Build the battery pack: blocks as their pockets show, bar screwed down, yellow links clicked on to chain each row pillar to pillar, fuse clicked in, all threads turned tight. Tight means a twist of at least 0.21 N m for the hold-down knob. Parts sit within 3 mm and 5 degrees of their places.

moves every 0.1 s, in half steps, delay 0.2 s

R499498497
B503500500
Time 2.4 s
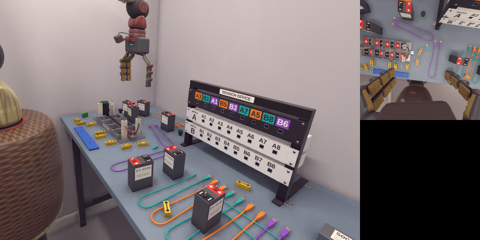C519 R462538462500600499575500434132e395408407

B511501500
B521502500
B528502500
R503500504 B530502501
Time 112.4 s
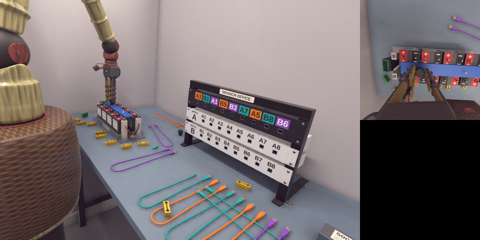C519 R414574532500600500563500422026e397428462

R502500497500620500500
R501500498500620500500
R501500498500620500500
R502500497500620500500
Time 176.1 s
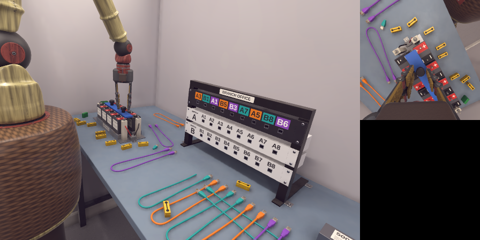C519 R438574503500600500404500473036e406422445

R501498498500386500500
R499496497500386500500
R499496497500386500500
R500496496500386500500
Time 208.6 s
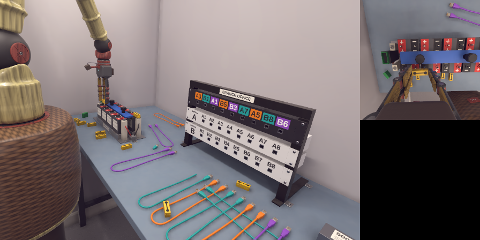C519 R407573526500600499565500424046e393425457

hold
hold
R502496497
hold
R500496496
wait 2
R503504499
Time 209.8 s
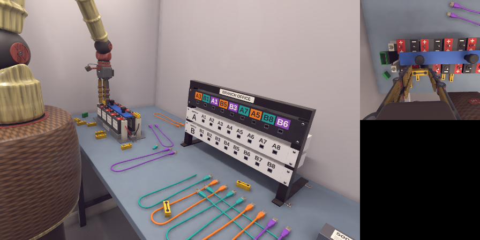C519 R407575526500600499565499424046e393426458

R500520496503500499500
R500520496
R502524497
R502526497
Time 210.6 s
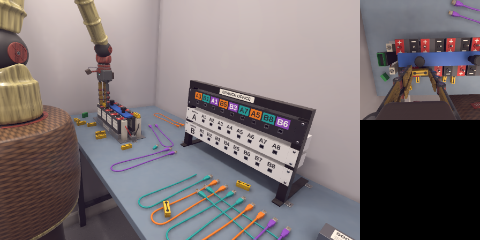C519 R407578526500600500565500424046e394429461

R500494496
R500492496
hold
hold
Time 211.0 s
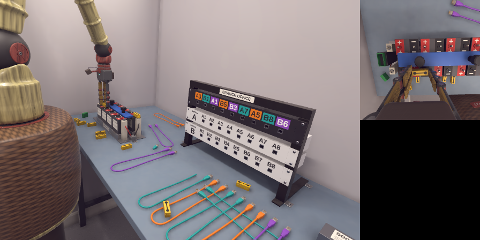C519 R407578526500600500565500424046e394428460

R502492497500500500510
R502492497500500500509
hold
hold
hold
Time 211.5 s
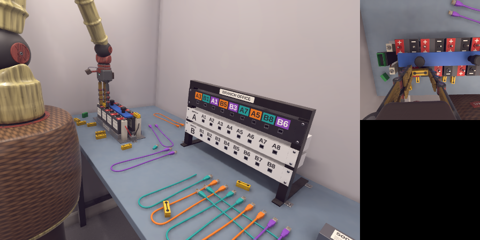C519 R407578526500600500565500424047e394428459

hold
R498492499
R499484497
R499468497500500500474
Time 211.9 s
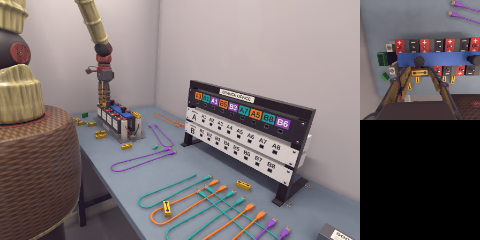C519 R407578526500600500565500424055e394428459

R500452496
R485456490
R462478474
R442518464
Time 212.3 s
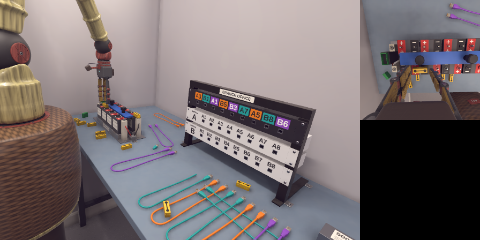C519 R407572526500600500565500424055e393425456

R437548465
R445574467
R457588474
R472586480
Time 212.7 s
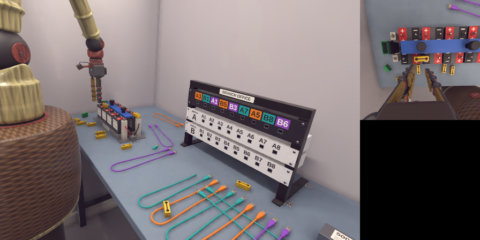C519 R397574521501600500565500424029e388424454

R483576486
R493556492
R498536495502498501500
R499516497
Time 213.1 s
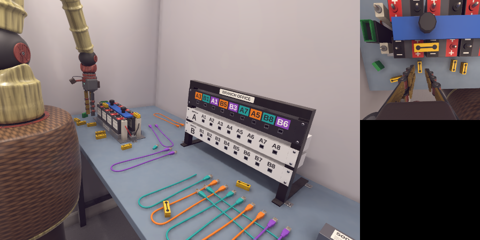C519 R391592517501600499565499424029e386432463

R499504497502500501500
hold
hold
hold
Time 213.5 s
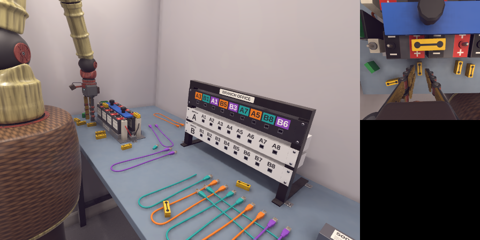C519 R390597517500600500565500424029e386436466

hold
hold
R501496498
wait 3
R499506497
R499514497
R499524497
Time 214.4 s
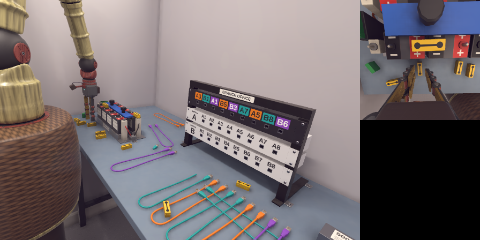C519 R390597517500600500565500424029e387436466

R500528500
R499526497
R499518497
R500508496
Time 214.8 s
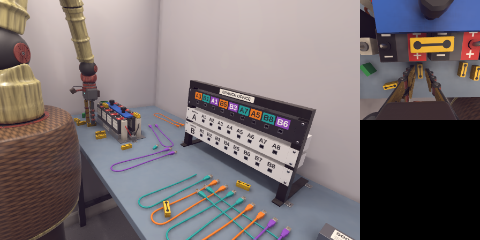C519 R390603517500600500565500424029e387439469

hold
hold
R499496497500500500471
hold
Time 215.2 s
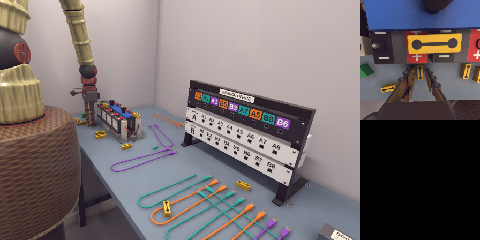C519 R390605517500600500565500424029e387441471

hold
hold
hold
hold
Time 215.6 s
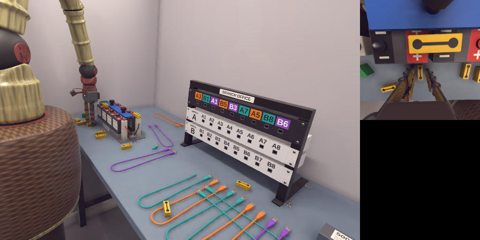C519 R390605517500600500565500424028e387441471

hold
hold
hold
hold
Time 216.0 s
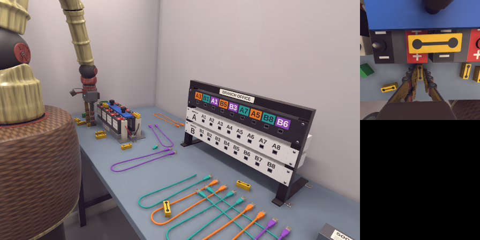C519 R390605517500600500565500424016e387441471

R502494497
R502486497
R502474497500498500500
R502452497500490500500
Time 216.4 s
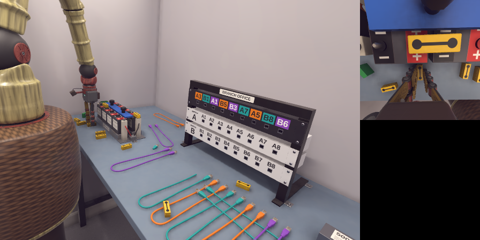C519 R390605517500600500565500424015e387441471

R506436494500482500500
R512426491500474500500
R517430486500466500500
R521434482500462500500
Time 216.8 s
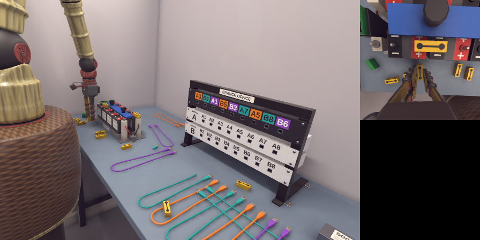C519 R391595516500600500571500430015e387435466

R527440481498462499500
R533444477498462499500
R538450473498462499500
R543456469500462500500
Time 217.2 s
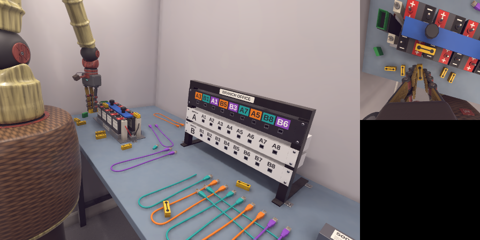C519 R396582513500600500587500451016e388427456

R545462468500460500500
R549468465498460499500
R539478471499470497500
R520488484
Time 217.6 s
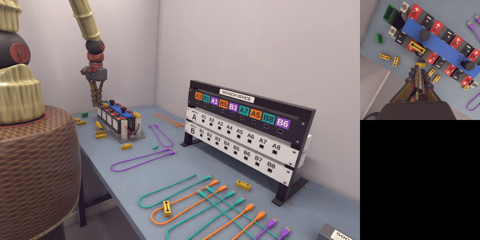C519 R405574508499600500597501477000e391421447

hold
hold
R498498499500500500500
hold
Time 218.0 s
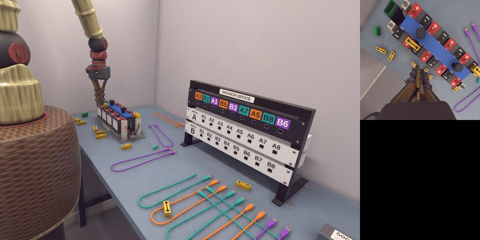C519 R409572505500600500599500486000e393419443

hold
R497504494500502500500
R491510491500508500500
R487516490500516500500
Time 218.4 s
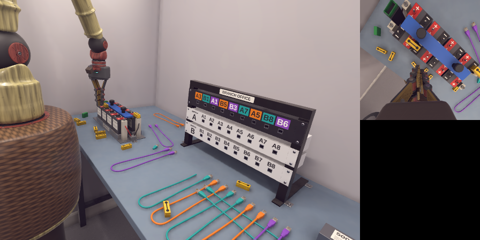C519 R408572505500600500599500486000e393419444

R487518490500524500500
R487522490500532500500
R488524489502538501540
R488526489502540501540
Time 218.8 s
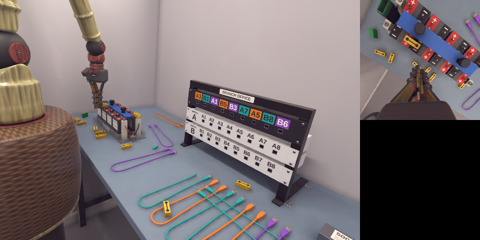C519 R406577504500600500596500474000e392421445

R490526490500540500540
R489526491500538500540
R490528492500538500540
R493528492502540501540
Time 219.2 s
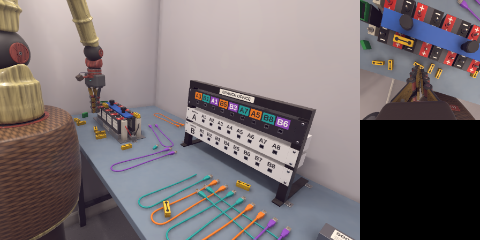C519 R404582502500600500585500448002e392423448

R497528494502540501540
R497528494500540500538
R496528495500538500500
R497526496500534500500
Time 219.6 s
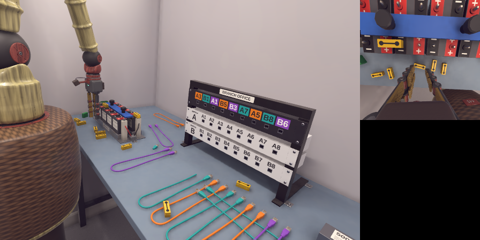C519 R402589501500600500568500426035e392426452

R497524496500530500500
R499520497502520501500
R499518497502512501500
R502510497
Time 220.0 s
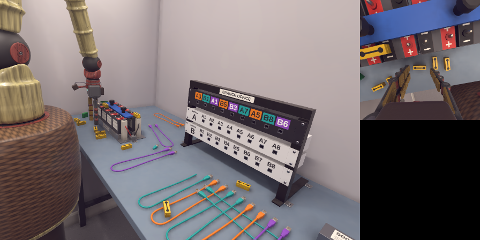C519 R402595501500600500548499412060e393430457

hold
hold
hold
R499504497
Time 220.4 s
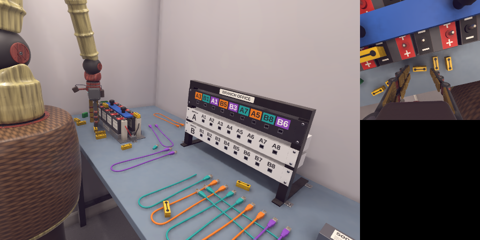C519 R402597501500600500545500411060e393432459

R499514497
R499524497
R498528499
R498526499
R501516498
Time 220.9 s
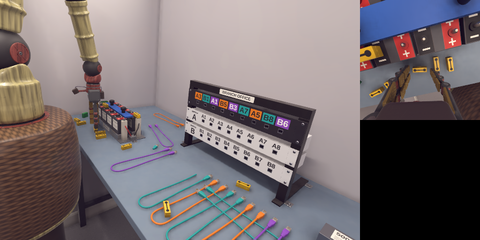C519 R402600501500600500546500411060e394434461

R500506496
R500500496
hold
R501496498500500500473
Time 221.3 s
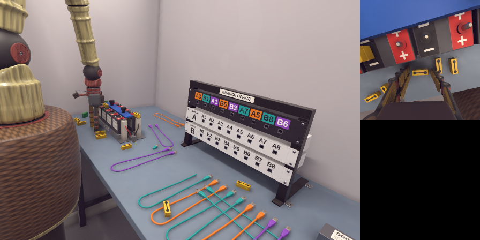C519 R402604501500600500546500411060e394437464

hold
hold
R499498497
hold
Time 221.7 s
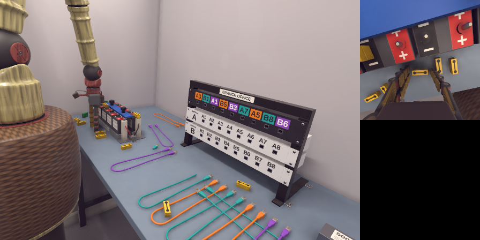C519 R402604501500600500546500411060e394437464

hold
hold
hold
R500496496
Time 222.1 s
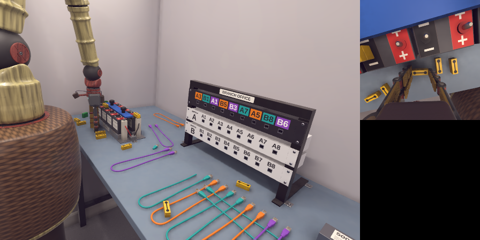C519 R401605501500600500546500411046e394437464

R500488496
R501476498
R501456498500496500500
R501436498500494500500
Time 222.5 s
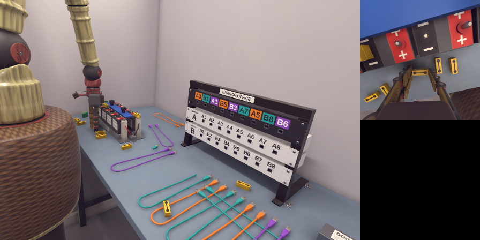C519 R401604501500600500546500411046e394437463

R504414500500490500500
R510400503500488500500
R524398511498486499500
R539402520498486499500
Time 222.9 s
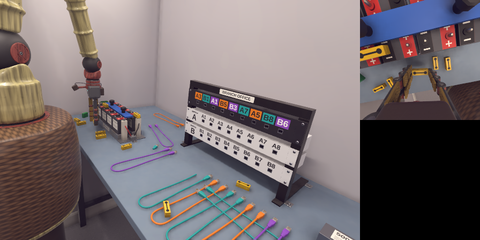C519 R402593501500600500549500413046e393429455

R554416530498486499500
R564432538500486500500
R561464534500488500500
R550494525498492499500
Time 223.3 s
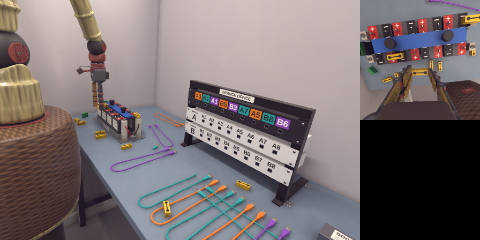C519 R409573505500600500558500418046e393420445

R527514513
R510516506501498498500
R501510498
R498506495
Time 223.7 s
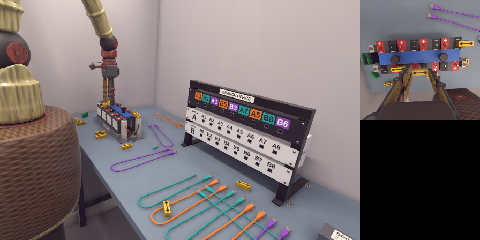C519 R419571512500600499562499422046e397421448

hold
hold
hold
hold
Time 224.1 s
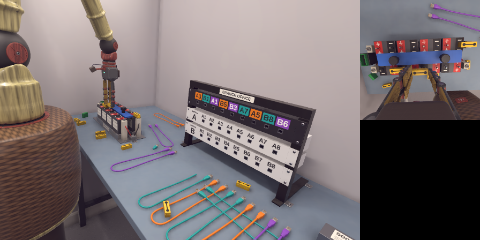C519 R419573511500600500563499422046e398422449

R501504498
R502512497
R502520497499500502500
R499520497
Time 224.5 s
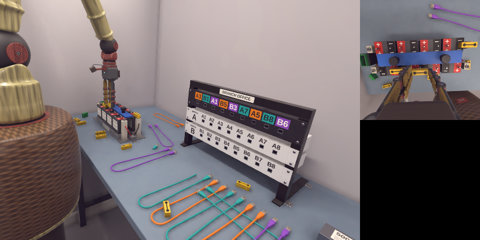C519 R419573512500600500563499422046e398422449

R499522497
R499520497
R500520496
R501526498
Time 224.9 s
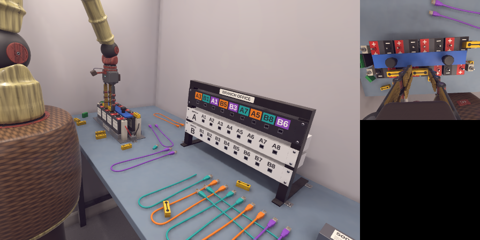C519 R419578512500600499563499422046e399425452

R501526498500500500500
hold
R499516497
R499506497
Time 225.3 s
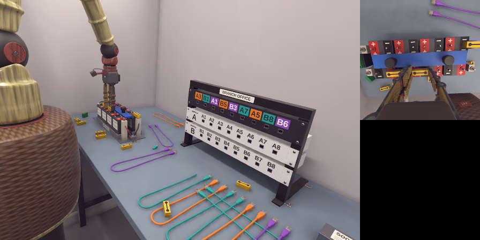C519 R419578512500600499563500422047e399426453

R499498497
R499490497
hold
hold
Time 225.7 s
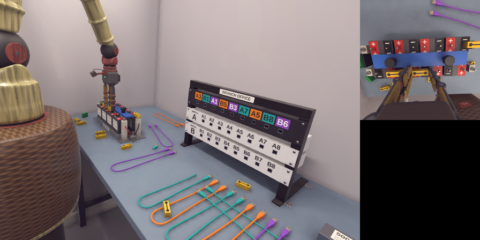C519 R419578512500600500563500422046e399425452

R499488497500500500510
R499488497500500500509
hold
hold
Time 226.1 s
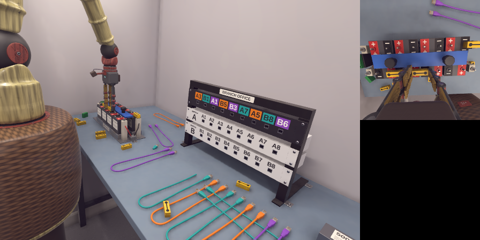C519 R419578512500600500563500422046e399425452

R500498496
hold
R502498497
R502486497
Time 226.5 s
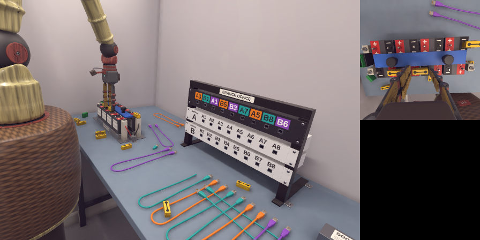C519 R419577512500600500563500422055e399424451

R499474493500500500474
R495462481500502500500
R486462463
R479490438500504500500
